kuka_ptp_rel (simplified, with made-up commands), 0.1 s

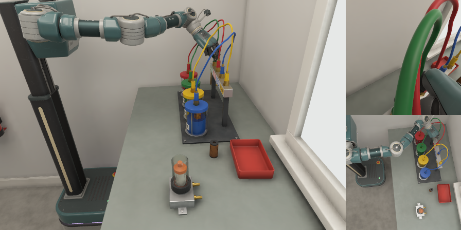R joints 83 -1 -82 48 38 -86 117, 749 37 1035, 32 19 -93, 49 -87 -1, 6, tips 18 39 123, 25 59 126, 5 60 126, -10 42 56, -22 42 51. Torso joints 743. Base. Camera 539 -1079 1356, 0 87 -49, 100 -2 -5

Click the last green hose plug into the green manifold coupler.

PTP_REL {A1 0.45, A2 0.11, A3 0.29, A4 0.11, A5 0.16, A6 -0.36, A7 -0.37}
GRIP(0.0)
SET_thumb({thumb_x -0.1, thumb_y 1.7, thumb_z -0.7})
SET_index({index_x -0.1, index_y -1.7, index_z -0.7})
SET_middle({middle_x 0.0, middle_y -1.0, middle_z -1.0})
